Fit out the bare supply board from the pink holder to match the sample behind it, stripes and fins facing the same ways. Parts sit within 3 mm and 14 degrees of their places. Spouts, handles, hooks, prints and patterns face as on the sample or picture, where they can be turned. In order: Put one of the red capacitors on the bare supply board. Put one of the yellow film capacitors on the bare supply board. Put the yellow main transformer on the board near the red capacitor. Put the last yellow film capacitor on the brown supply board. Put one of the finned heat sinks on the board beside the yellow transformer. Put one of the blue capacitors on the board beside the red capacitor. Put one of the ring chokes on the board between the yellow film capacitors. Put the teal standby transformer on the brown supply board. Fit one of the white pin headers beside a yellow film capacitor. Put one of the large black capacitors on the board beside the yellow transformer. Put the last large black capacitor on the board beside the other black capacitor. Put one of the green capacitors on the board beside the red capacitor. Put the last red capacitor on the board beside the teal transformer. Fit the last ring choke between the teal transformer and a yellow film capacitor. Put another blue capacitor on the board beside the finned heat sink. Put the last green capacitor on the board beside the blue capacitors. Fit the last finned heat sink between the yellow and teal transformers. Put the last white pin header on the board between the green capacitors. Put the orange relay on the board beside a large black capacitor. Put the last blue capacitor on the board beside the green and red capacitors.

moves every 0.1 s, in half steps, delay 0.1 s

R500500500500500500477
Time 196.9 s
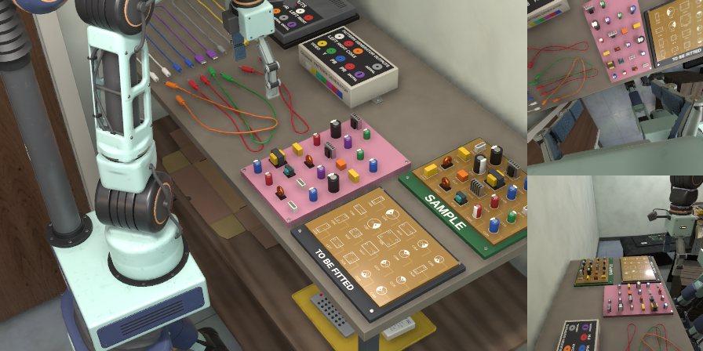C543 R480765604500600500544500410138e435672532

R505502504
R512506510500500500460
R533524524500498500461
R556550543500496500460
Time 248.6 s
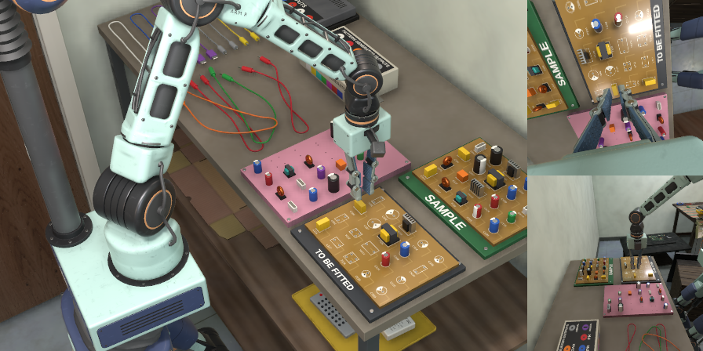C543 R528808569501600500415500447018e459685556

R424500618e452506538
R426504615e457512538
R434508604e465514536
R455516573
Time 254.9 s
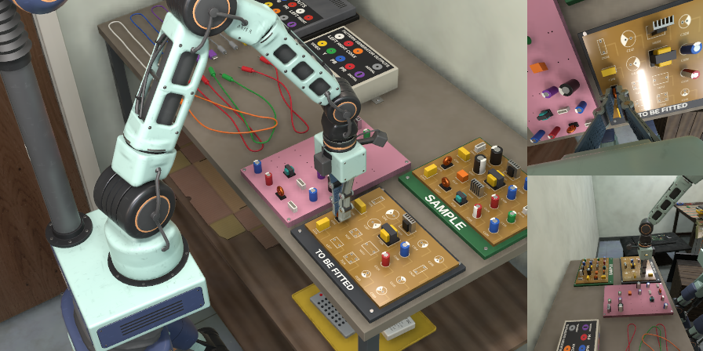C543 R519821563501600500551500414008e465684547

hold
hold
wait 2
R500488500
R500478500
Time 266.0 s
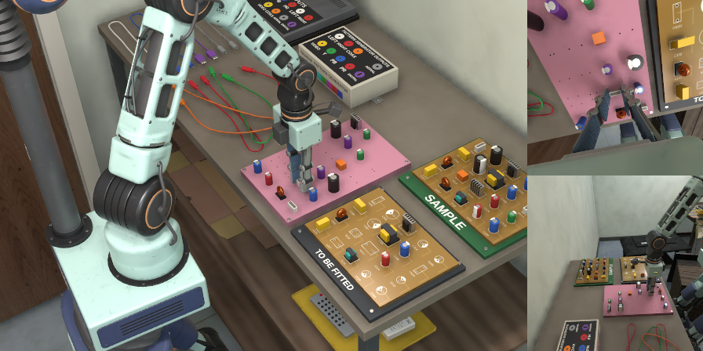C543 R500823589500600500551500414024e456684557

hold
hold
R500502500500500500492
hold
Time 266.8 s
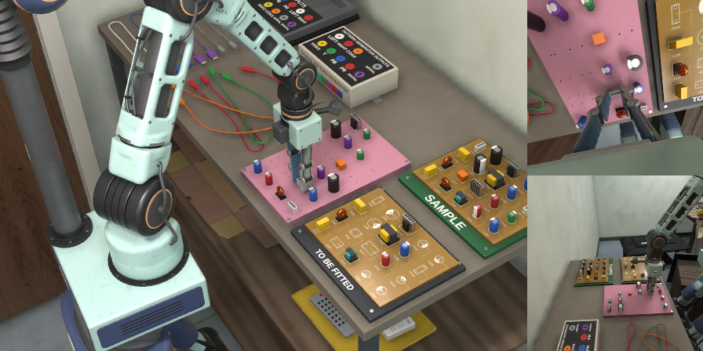C543 R500821589500600500552500414023e455684556

R523448493500476500500
R543458482500454500500
R561474478500432500500
R576488472500416500500
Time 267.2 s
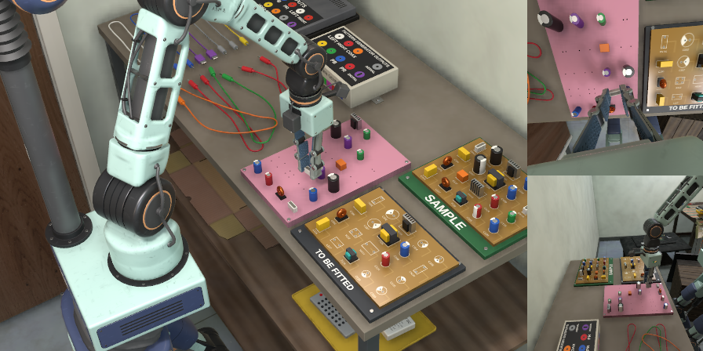C543 R506811587500600500572500430023e454681550

R581496469500408500500
R581500469500406500500
R579500470500408500500
R580500472501410497500
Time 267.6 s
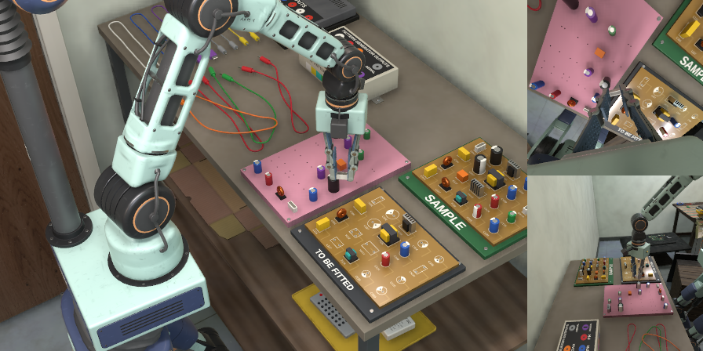C543 R523810580499600500600501491023e465683546

R574502473501414497500e545520483
R558508477499432498500e537520490
R540514486500452500500e530518493
R520522494502476499500
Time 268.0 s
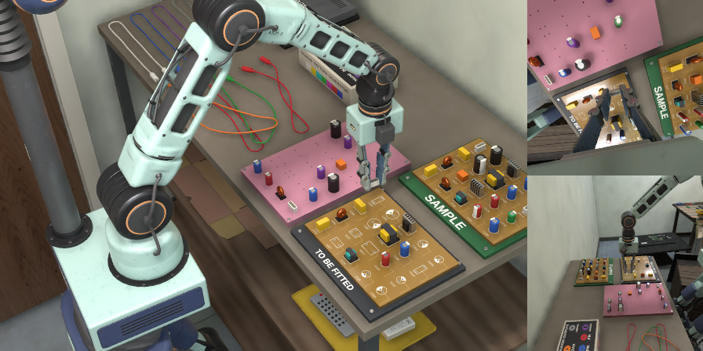C543 R537812575499600500589501545023e476688542

R507530496501492497500
R500530500499498498500
R498524501
R500514500
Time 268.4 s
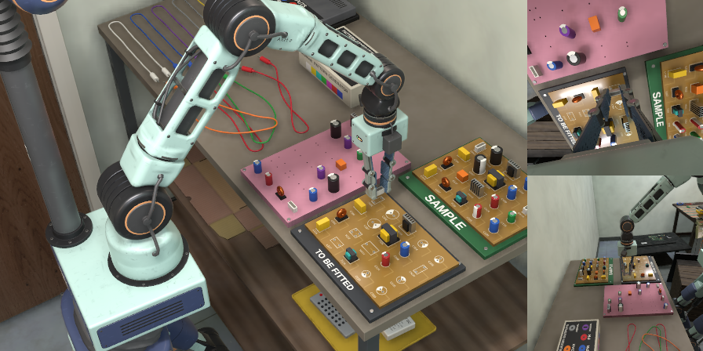C543 R539817574500600500586500552023e480691543

R500506500
R500502500
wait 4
R500502500
R500506500
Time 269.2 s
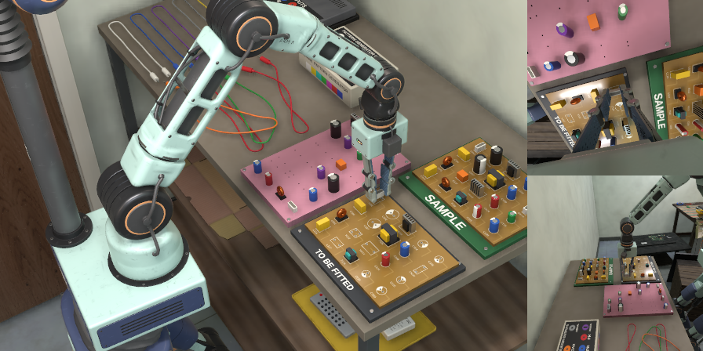C543 R539819574500600500586500551023e480692543

R498510501
R498512501
R500510500
R500508500
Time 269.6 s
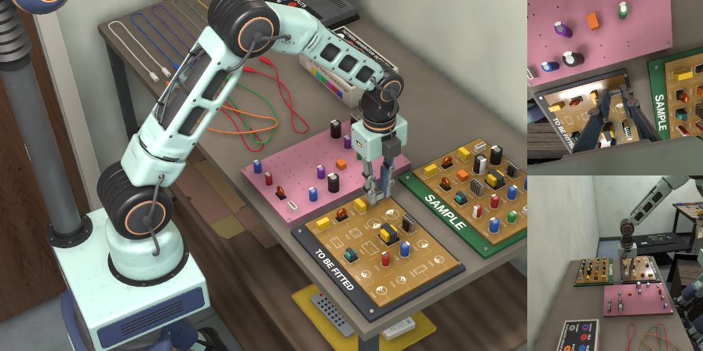C543 R539821575500600500586500551023e481692544

R500506500
hold
hold
R500500500500500500510
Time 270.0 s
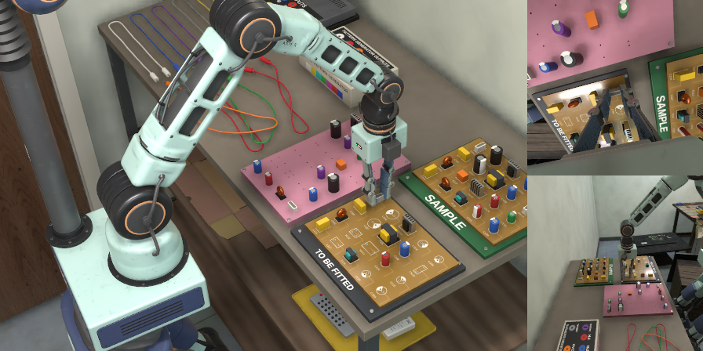C543 R539822574500600500586500551023e482693544

R500500500500500500508
hold
hold
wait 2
R500486500
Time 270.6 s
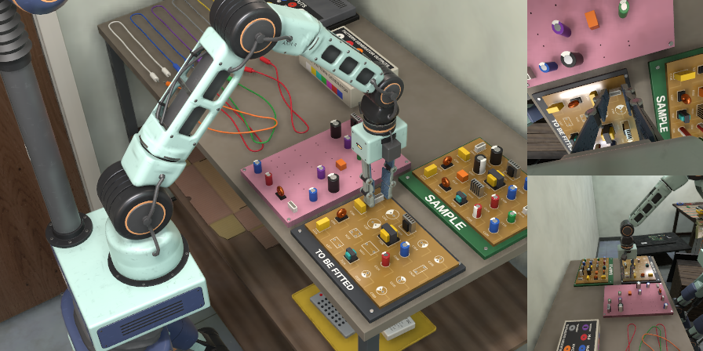C543 R539822574500600500586500551031e482693544

R499470503
R495454516
R488450538
R476458571
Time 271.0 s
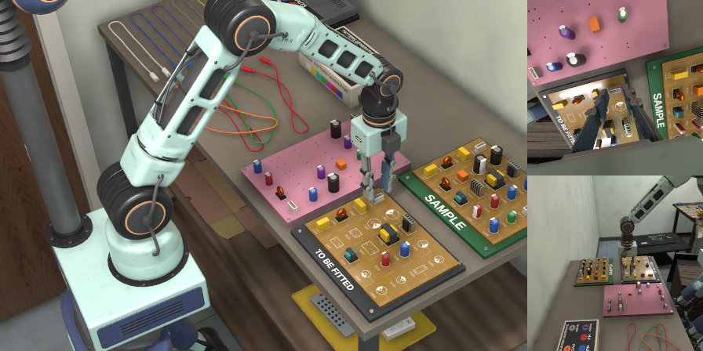C543 R539816576500600500586500551031e479691543

R465474602
R459488625
R456498633
R454502632
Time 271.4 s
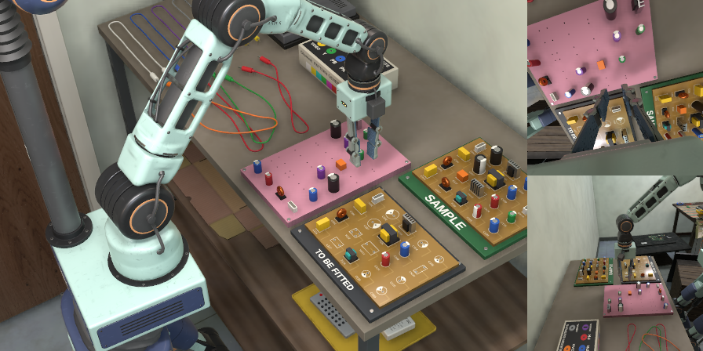C543 R532809596500600500586500551031e475691551

R454500632
R462500610
R472502584
R485504549
